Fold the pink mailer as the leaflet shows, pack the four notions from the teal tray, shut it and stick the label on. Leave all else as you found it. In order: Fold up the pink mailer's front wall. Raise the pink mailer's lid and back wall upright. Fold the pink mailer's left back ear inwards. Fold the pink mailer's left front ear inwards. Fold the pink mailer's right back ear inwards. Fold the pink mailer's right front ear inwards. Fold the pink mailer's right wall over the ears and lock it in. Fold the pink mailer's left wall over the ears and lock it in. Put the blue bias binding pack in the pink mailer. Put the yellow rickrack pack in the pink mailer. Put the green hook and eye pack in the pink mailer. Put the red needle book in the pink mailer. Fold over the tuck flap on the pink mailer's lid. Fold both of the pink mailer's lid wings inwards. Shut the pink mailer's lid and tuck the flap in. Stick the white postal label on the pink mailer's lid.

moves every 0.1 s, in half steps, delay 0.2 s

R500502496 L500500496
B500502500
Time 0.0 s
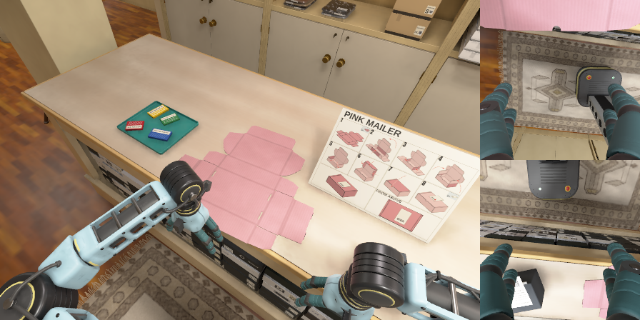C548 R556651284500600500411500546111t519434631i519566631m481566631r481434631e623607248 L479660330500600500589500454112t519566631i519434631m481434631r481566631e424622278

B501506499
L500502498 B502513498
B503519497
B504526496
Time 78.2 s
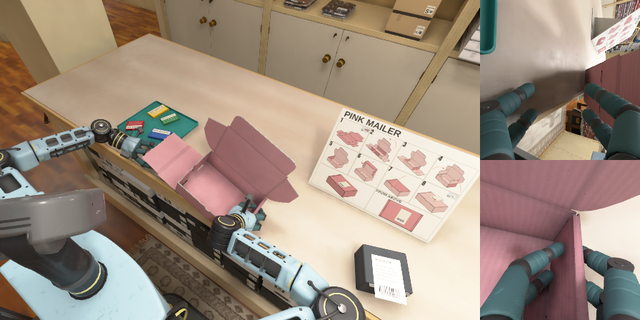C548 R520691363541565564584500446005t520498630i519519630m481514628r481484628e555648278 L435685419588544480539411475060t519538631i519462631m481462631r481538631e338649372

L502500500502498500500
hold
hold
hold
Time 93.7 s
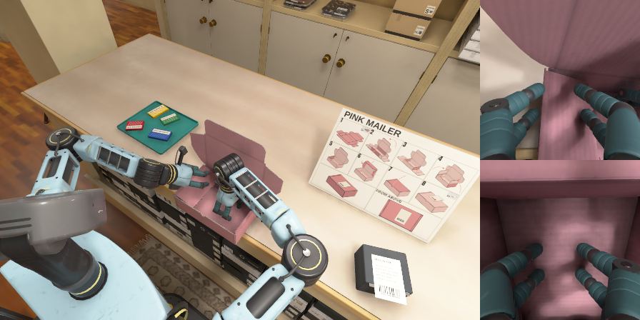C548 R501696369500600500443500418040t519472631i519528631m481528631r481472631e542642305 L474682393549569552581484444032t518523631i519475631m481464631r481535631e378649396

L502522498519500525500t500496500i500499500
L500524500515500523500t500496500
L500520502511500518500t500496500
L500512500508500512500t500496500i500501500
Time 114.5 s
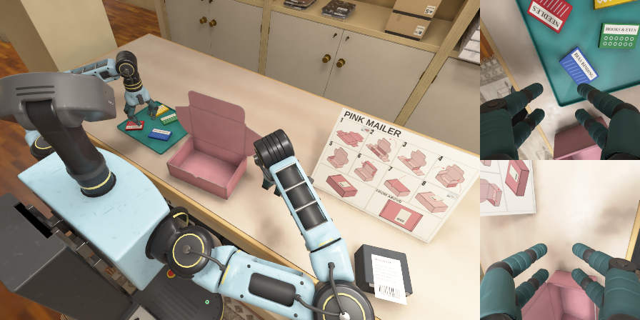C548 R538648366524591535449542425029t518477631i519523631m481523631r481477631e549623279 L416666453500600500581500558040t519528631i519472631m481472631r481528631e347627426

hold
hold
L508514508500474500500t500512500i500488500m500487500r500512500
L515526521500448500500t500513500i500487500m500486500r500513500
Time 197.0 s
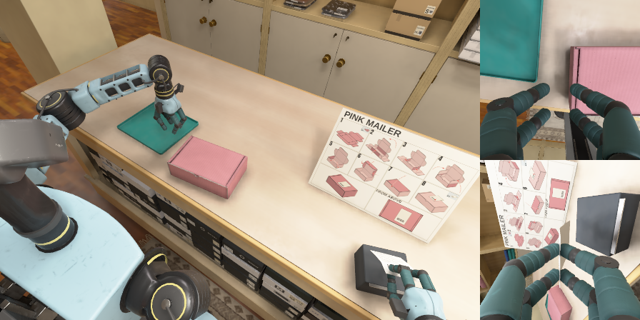C548 R595651306523551583487586451000t519494630i519505630m481505630r481494630e516643226 L449659435500600499589500455023t518520631i519480631m481480631r481521631e381622405

R394500610502504500500e490478490
R398500614502506500500e508468498
R402500619e530462511
R407498627502504500500e553458528
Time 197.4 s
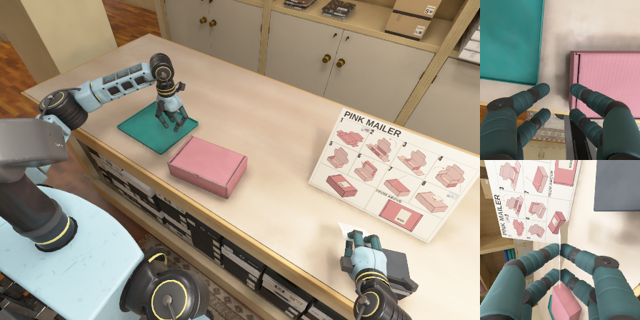C548 R576651325527551582485586452000t519494630i519505630m481505630r481494630e513640224 L449659435500600500589500455023t518520631i519480631m481480631r481521631e381622405

R415498633502504500500e576462549
R421496641502504500500e597468574
R427494647t500511494i500486493m500486492r500518490e610474602
R431492650502504500500
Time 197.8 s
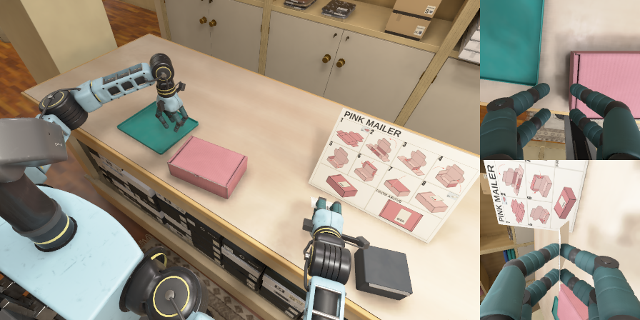C548 R562651349529551581483586452000t519494630i519505629m481505630r481494630e524634231 L449659435500600500589500455023t518520631i519480631m481480631r481521631e381622405

R433492648
R427492639502506498500
R419494629
R406494613502506498500
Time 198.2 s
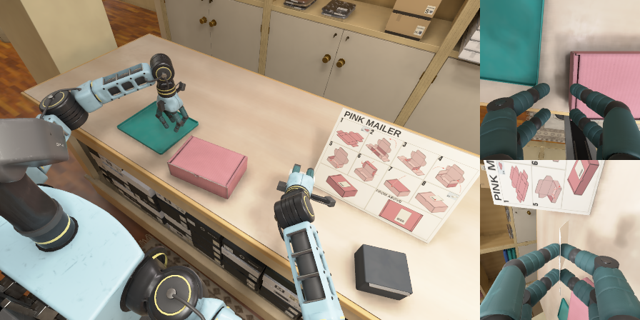C548 R550650375530551581482586453000t519494630i519506630m481505630r481494630e542629254 L449659435500600500589500455023t518520631i519480631m481480631r481521631e381622405

R394496596502506500500
R383500578502506500500e513480643
R376502566500506500500
R368504555
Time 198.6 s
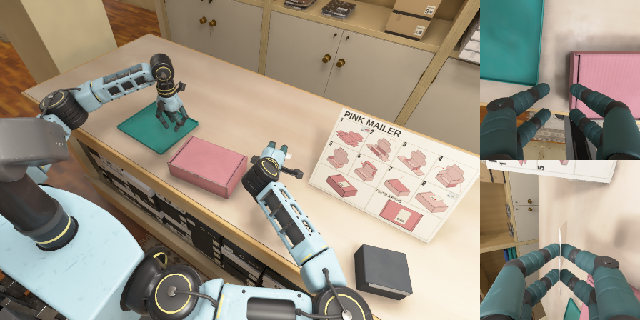C548 R533649393533550580480586454000t519494630i519506630m481505630r481494630e549627281 L449659435500600500589500455023t518520631i519480631m481480631r481521631e381622405

R360506549500504500500
R352510541502504500500e455484646
R347512533502506500500
R339514520500506500500
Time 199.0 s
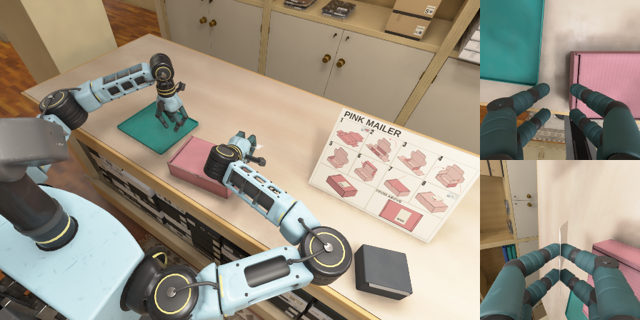C548 R509650403536550579479586454000t519494630i519506630m481505630r481494630e544624307 L449659435500600500589500455023t518520631i519480631m481480631r481521631e381622405

R342514510500504500500
R388510502500502500500
R444506498
hold
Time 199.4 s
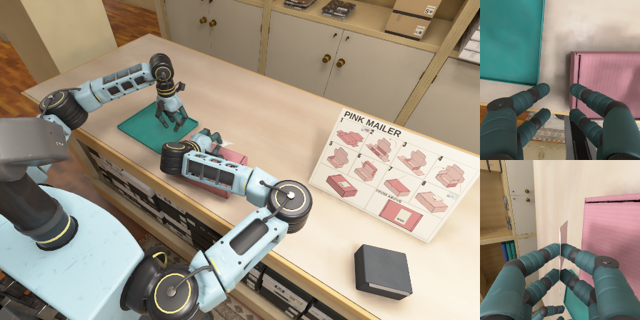C548 R483652406539550577478587455000t519494630i519506630m481505630r481494630e530623330 L449659436500600500589500455023t518520631i519480631m481480631r481521631e381622405

R500502496
hold
hold
hold
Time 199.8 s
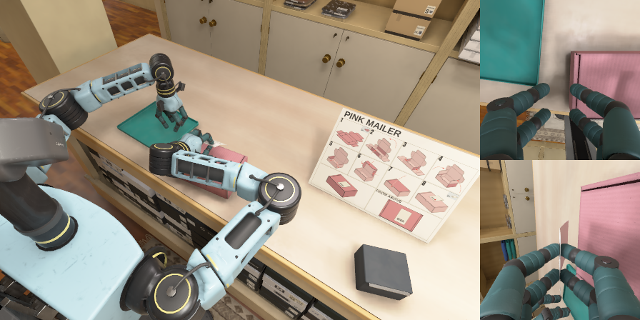C548 R481652405539550577477587455000t519494630i519506630m481505630r481494630e529623331 L449659435500600500589500455023t518520631i519480631m481480631r481521631e381622405

hold
R502502498
hold
hold
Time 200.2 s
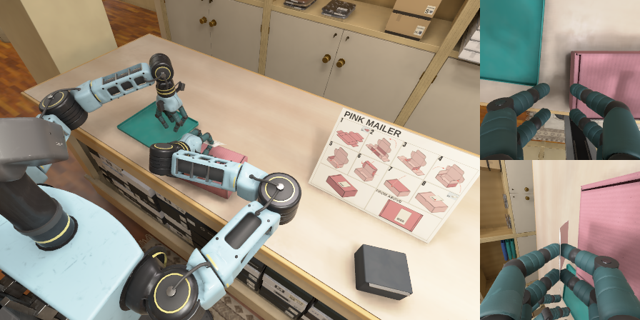C548 R481652406539550577478587455000t519494630i519506630m481505630r481494630e529623331 L449659436500600500589500455023t518520631i519480631m481480631r481521631e381622405

hold
R498526498
R498550498
R498562496
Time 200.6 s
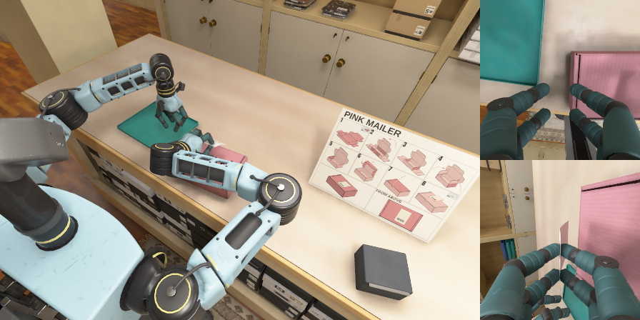C548 R481653406539550577478587455000t519494630i519506630m481505630r481494630e529624331 L449659435500600500589500455023t518520631i519480631m481480631r481521631e381622405

R500558494498500500500e496516504
R496550490496500502500m500486493r500518489
R494542488492500504500 L506502494
R493538486490500506500 L539504477
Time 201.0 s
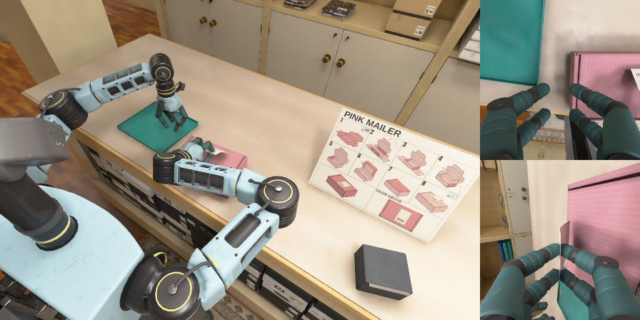C548 R481663405539551577477586454000t519494630i519506630m481505630r481494630e529628332 L449659436500600500589500455023t518520631i519480631m481480631r481521631e381622405

R494536488488500508500 L576506459
R496534488486500507500 L598510447
R498532490484500509500 L600514446
R498530492482500509500 L592518449
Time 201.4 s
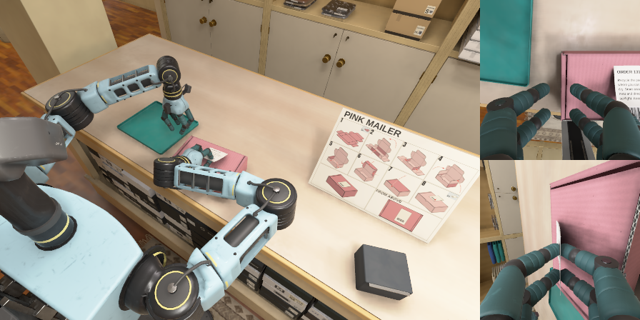C548 R480670403537558573474582448000t519494630i519506630m481505630r481494630e529630332 L459659430500600500589500455023t518520631i519480631m481480631r481521631e390622403

R498524496484500509500 L582522453
R498516498490500506500 L572526459
L563530462
R498504498498500500500 L553536466
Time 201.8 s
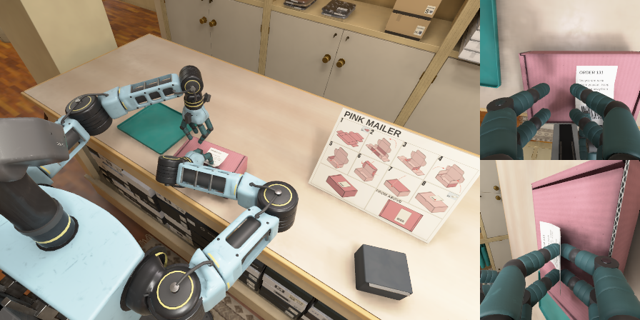C548 R479674402533566567470575441000t519494630i519506630m481505630r481494630e529632332 L475663422499600500589500455023t518520631i519480631m481480631r481521631e404622399

L547542470
L537550473
L527556477
L515550485
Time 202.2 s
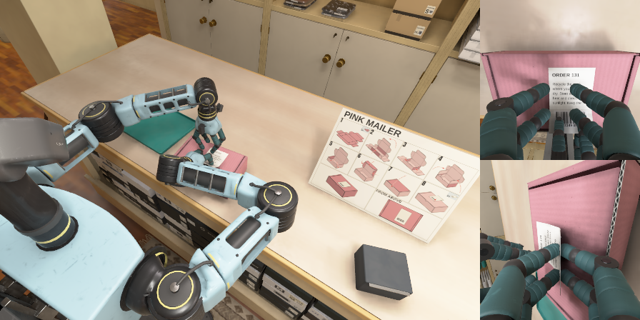C548 R479675402533567566470574440000t519494630i519506630m481505630r481494630e529632332 L484670417499600500589500455023t518520631i519480631m481480631r481521631e412625395

R498500498 L506542492
L500532498
L498524500
L496520500
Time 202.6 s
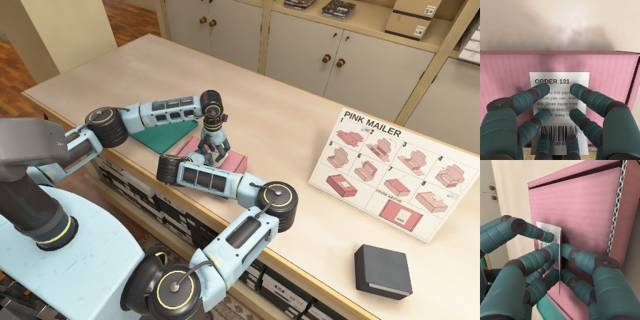C548 R480675402533567566470574440000t519494630i519506630m481506630r481494630e529632332 L487677415500600499589500455023t518520631i519480631m481480631r481520631e413628394

hold
hold
Lt500501500
hold
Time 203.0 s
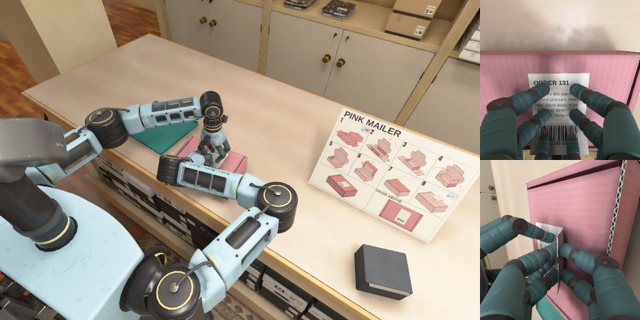C548 R480676402533567566470574440000t519495630i519506630m481506630r481494630e529632332 L487677415500600500589500455023t518519631i519480631m481480631r481520631e413629394

R500502500500500500500 Lt501501500
hold
Lt501501501i500500501
hold
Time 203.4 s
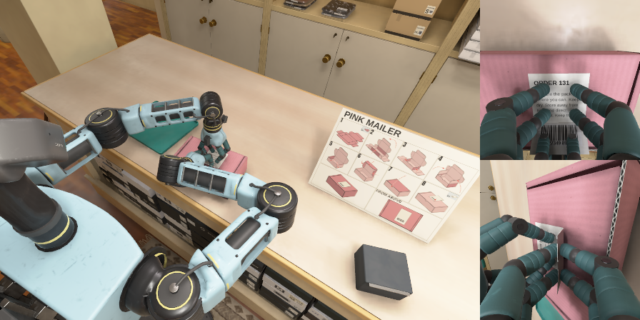C548 R480676402533567566470574440000t519495630i519506630m481506630r481494630e529633332 L487678415500600500589500455023t519520630i519480630m481480631r481520631e413629394

R500502500
Lm500499501
hold
Rt500510494r500517489 Lt500502501
R500502500t500509494i500486493m500487493r500516489 Lr500499501
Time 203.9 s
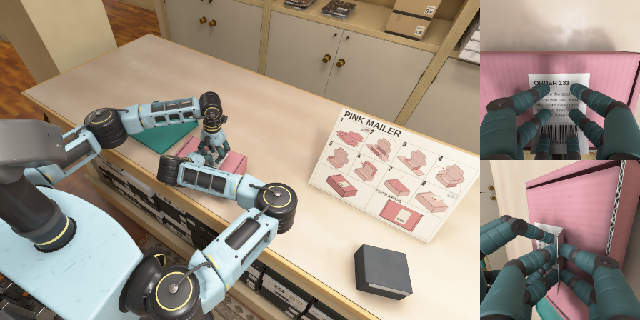C548 R480676402533567566470574440000t519495630i519506630m481506630r481494630e529633332 L487678415501600501589500455023t519520631i519480631m481481631r481520631e413629394

Ri500487493r500516490
Lm500498500
Ri500488493m500488493r500515490
Rt500509495
R500498500t500504498i500495497m500495497r500507496 Li500499501
R498494498t500498500i500502500m500502500r500498500 Lm500501500r500499500
R498490498t500495500i500505500m500505500r500495500 Lm500501500
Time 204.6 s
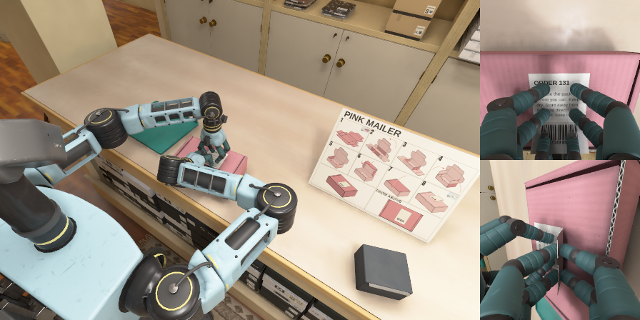C548 R480676402533567566470574440000t519494629i519506629m481506629r481494629e529633332 L487678415501600500589499455023t519520631i519480631m481479631r481520632e413629394

Rt500493500i500506500m500506500r500492500
Rt500490501i500509501m500509500r500489501
Ri500509501m500508500r500491502
Rt500494502i500508501m500506500
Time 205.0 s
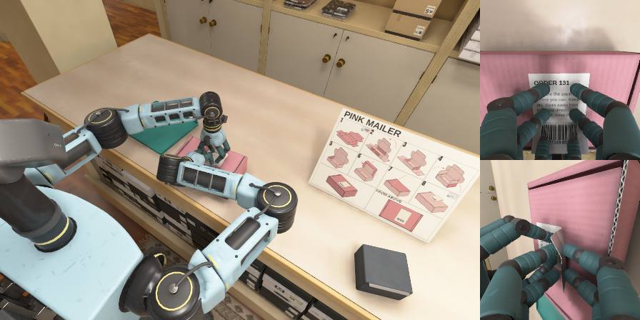C548 R480675403534567566470574440007t519489629i519512630m481514631r481489629e529632332 L487678415501600500589500455023t519520631i519480631m481480631r481520631e413629394

Lt499503501r500499499
Ri500501501
Ri500499500
Ri500498500m500499499 L498518500t500503501r500501500
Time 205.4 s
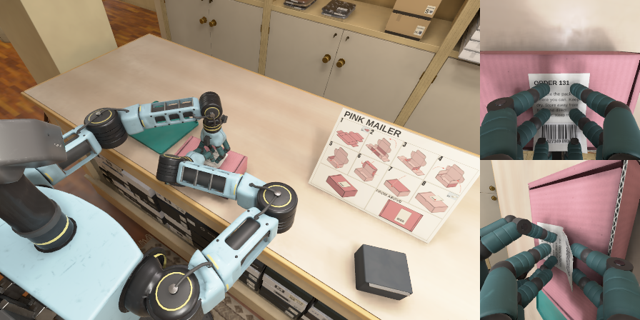C548 R480675402534567566470574440023t519481631i519521631m481521631r481482631e529632332 L487678415501600501589500455023t518520631i519480631m481480631r481520631e413629394

Rm500498500
Rt500501500i500498500m500497500
Rm500497500
R498502498m500497500 Li500498502
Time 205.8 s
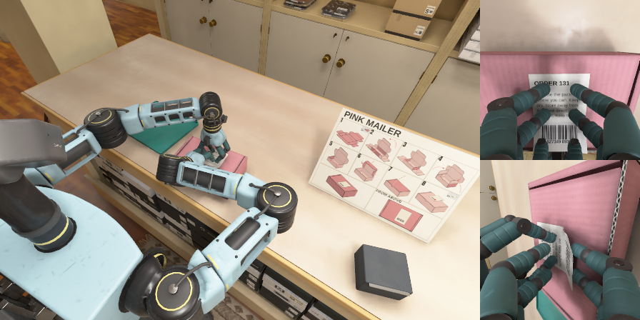C548 R479675402534567566470574440022t519481631i519520631m481520631r481482631e529632332 L487678415501600501589500455023t518520631i519480631m481480631r481520631e413629394

R498502494
R494502490
R493500486m500498499
R491498480
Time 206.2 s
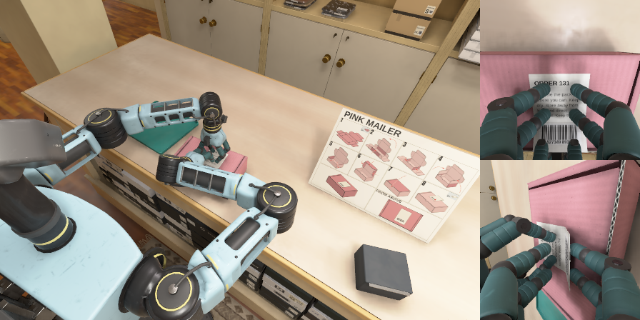C548 R479675402534567566470574440020t519482631i519518631m481519632r481482631e529632332 L487678415501600501589500455023t518520631i519481631m481480631r481520631e413629394

R487496474
R487498474m500500499
R487498474m500501500 Li500497501
R485494469496500502500 Lt501503502i500496501
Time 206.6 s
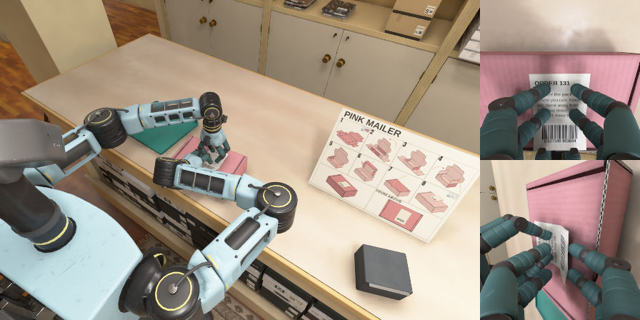C548 R477674398534567566470574440020t519482631i519518631m481517631r481482631e529632332 L487678415501600502589500455023t518520631i519481631m481480631r481520631e413629394

R485484463488500506500
R490474458478500511500
R496462452471500515500
R502456452467500517500
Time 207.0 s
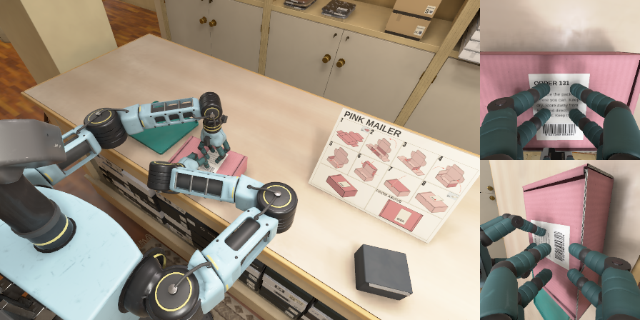C548 R475672392532570563469571437020t519482631i519518631m481517631r481482631e529631331 L487678415501600501589500455023t519519631i519480631m481480631r481520631e413629394

R512454456467500515500e521468477
R523460463467500515500e523462471
R535468469469500515500e531460459
R549476474469500515500 Lt501505501
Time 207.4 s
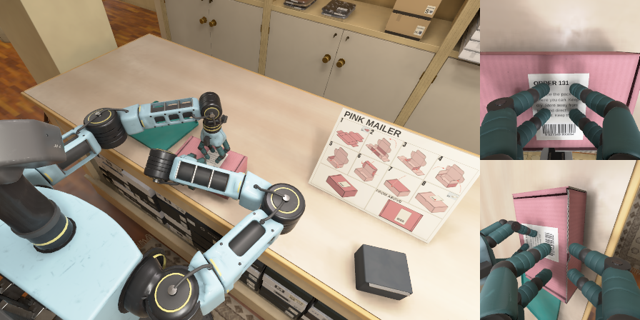C548 R475664383525584549463555425020t519482631i519518631m481517631r481482631e533627327 L487678415501600501589499455023t519519631i519480631m481480631r481520631e413628394

R563480472471500515500
R577484469471500515500
R587486463472500513500 Lt500505501
R598490459472500513500 Lt500504501
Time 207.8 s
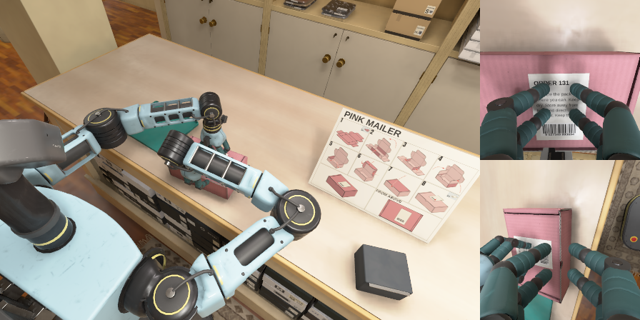C548 R484660378516593533459537417020t519482631i519518631m481517631r481482631e539624318 L487678415501600501589499455024t519520631i519480631m481480631r481520631e413629394

R608494456472500513500
R595498461476502511500
R561500476
Lt499503501
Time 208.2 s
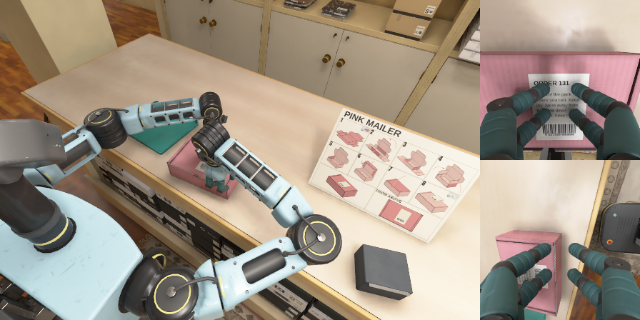C548 R502658370508598517456519412020t519482631i519518631m481517631r481482631e546626304 L487678415501600501589500455025t519521631i519480631m481480631r481520631e413629394

R504502500
hold
hold
hold
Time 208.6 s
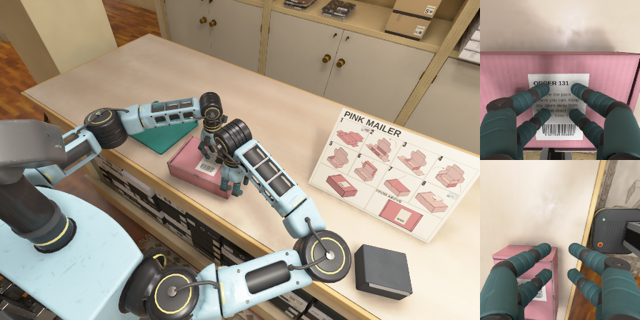C548 R507657367506599513455514412020t519482631i519518631m481517631r481482631e546626302 L487678415501600501589500455025t519521631i519480631m481480631r481520631e413629394

Lt500502502
R500504504
Li500498502
Lt499503501
hold
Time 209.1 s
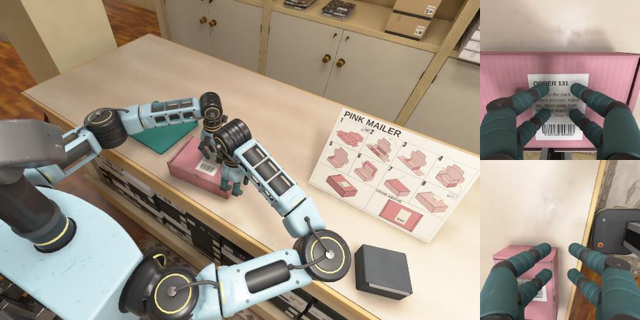C548 R507658368506599513455514412020t519482631i519518631m481517631r481482631e546626302 L487677415501600501589500455025t519520631i519479631m481480631r481520631e413629394

R498502502
L496518500i500498501
L496516500
L496504498
L494490496t499502501
L487482478
L475480459t501500500i500499500
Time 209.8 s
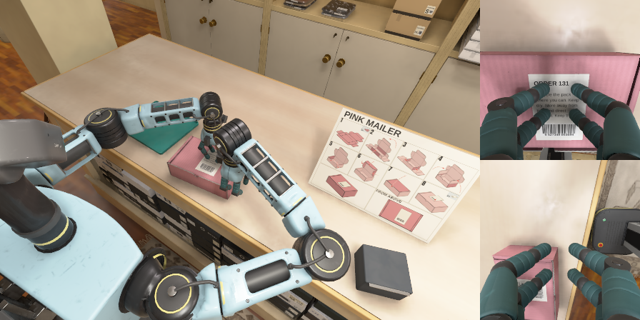C548 R507658368506599513455514412020t519482631i519518631m481517631r481482631e546626302 L487677415501600501589500455025t518521631i519480632m481480631r481520631e413628394

L470488447t501498499i500501499
L470498451
L479514467
L489526484
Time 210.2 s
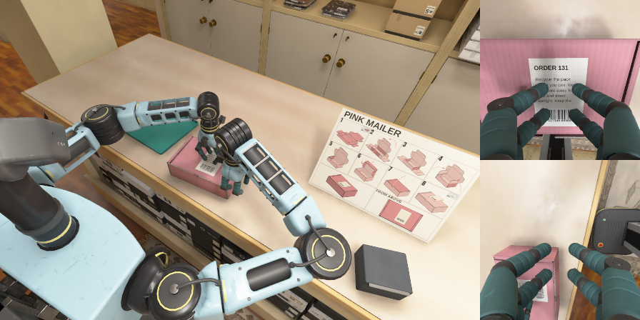C548 R507658368506599513455514412020t519482631i519518631m481517631r481482631e546626302 L484675409500600500589500455026t519521632i519479632m481480631r481520631e407628398

L494530494
L496526498
L496518498
Li500501500
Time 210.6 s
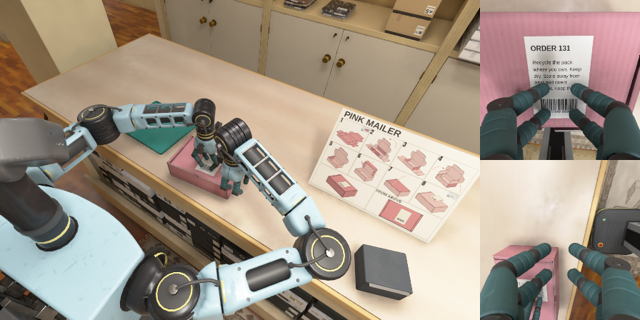C548 R507658368506599512455514412020t519482631i519518631m481517631r481482631e546626302 L482678405500600500589500455025t519520631i519479631m481480631r481520631e406629398

hold
hold
L496494500t499512501i500488501m500487500r500512501
L494472502t499516500i500484500m500483499r500513500
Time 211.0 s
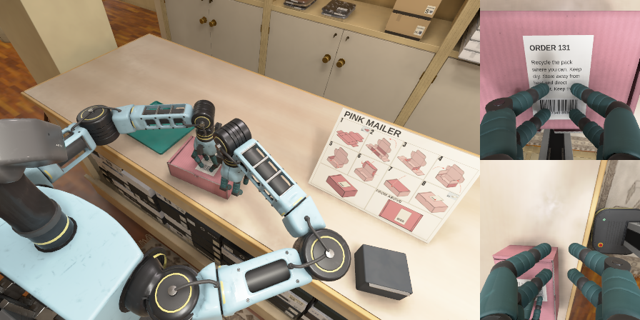C548 R507658368506599513455514412020t519482631i519518631m481517631r481482631e546626302 L482678405501600501589500455025t519520631i519479631m481480631r481520631e405630398

L482452503t499518500i500483500m500486499
L462442507t500506500i500493500m500495500
L433442514t500499500i500499500
L407446525i500502500r500501500
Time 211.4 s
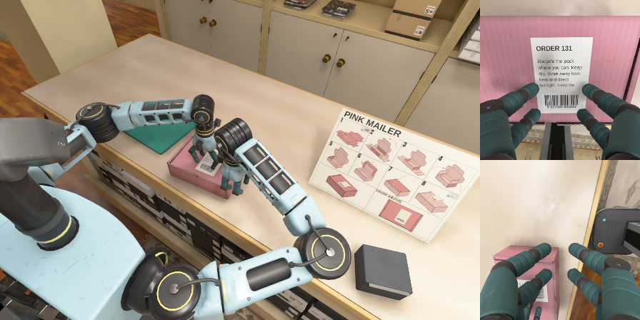C548 R507658368506599512455514412020t519482631i519518631m481517631r481482631e546626302 L480671406500600500589500455056t518537631i519464631m481465631r481532631e403627399

L377450534i500502500m500501500
L350452543e367478525
L322454548e339470512
L314458549i500501500
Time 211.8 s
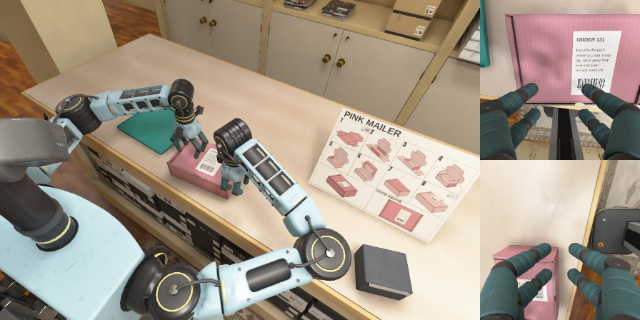C548 R507658368506599513455514412020t519482631i519518631m481517631r481482631e546626302 L460662412501600500589500455051t518534631i519466631m481467631r481533631e385623405

L361472533
L427488515
hold
hold
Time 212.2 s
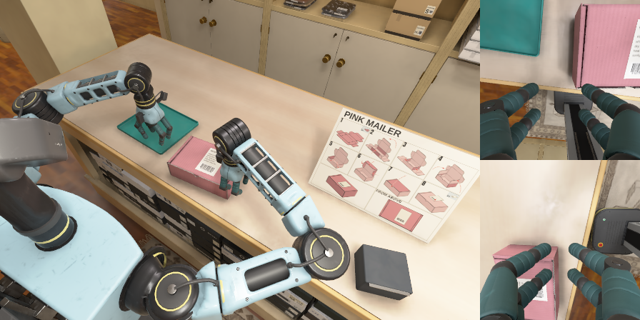C548 R506657368507599513455514412020t519482631i519518631m481517631r481482631e546626302 L435656418501600500589499455051t518534631i519467631m481467631r481533631e362621404

hold
hold
hold
L496502498
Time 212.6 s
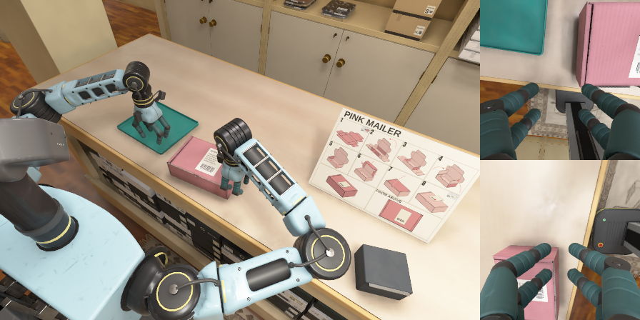C548 R507658368506599512455514412020t519482631i519518631m481517631r481482631e546626302 L435656418500600500589500455051t518534631i519467631m481467631r481533631e362621404

hold
L498502498
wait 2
Rt500488500i500512500m500513500r500488500
Rt500485500i500515500m500516500r500485500
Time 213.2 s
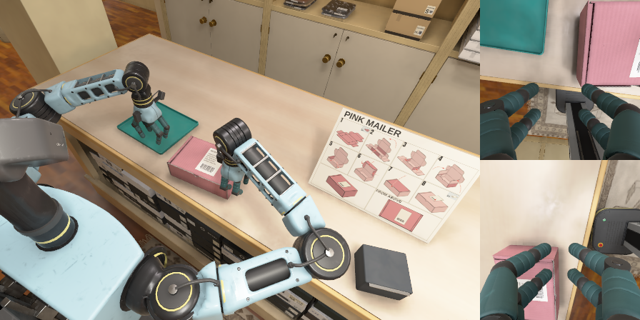C548 R507658368506599512455514412020t519482631i519518631m481517631r481482631e546626302 L435656418500600500589500455051t518534631i519467631m481467631r481533631e362621404

hold
hold
hold
Rm500501500
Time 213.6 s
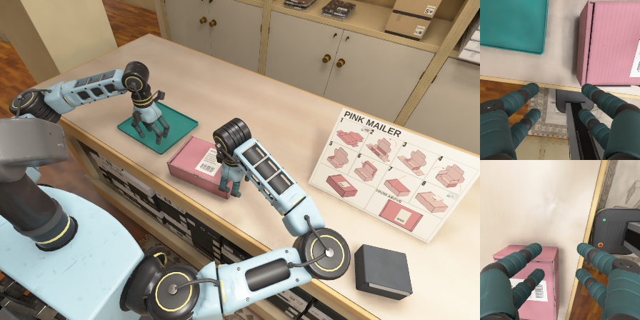C548 R507658368506599512455514412047t519468631i519531631m481531631r481469631e546626302 L435656418500600500589500455051t518534631i519467631m481467631r481533631e362621404

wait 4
R498500496
R498500494
hold
hold
hold
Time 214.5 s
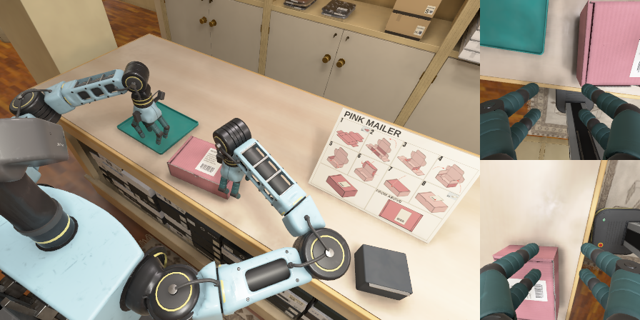C548 R507658368506599512455514412050t519467631i519533631m481533631r481467631e546626302 L435656418500600500589500455051t518534631i519467631m481467631r481533631e362621404

hold
hold
hold
hold
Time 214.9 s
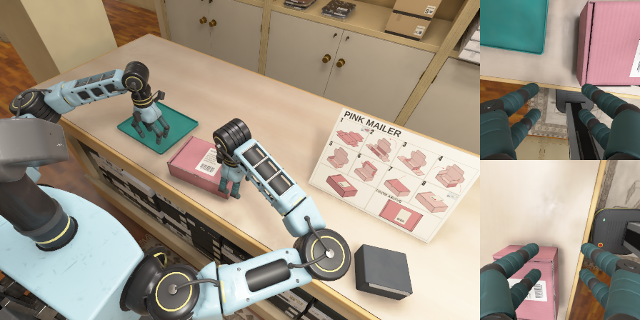C548 R507658368506599512455514412050t519467631i519533631m481533631r481467631e546626302 L435656418500600500589500455051t518534631i519467631m481467631r481533631e362621404

hold
hold
hold
hold
